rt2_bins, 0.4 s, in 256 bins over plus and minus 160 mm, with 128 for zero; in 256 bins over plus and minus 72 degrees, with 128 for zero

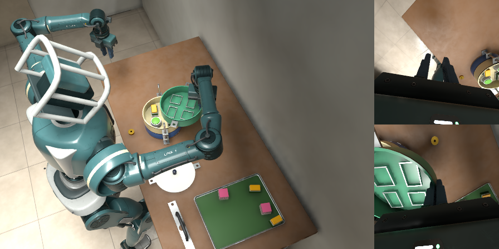R 514 -104 224, 0 -2 -100, 70 -71 1, 2. L 365 398 227, 0 -1 -100, 41 -91 0, 28. Base. Camera -53 -742 1435, 32 42 -85, 78 -62 -1

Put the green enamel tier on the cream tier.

0 117 195 136 128 128 156 255 128 128 128 128 128 128 191 128 128 128
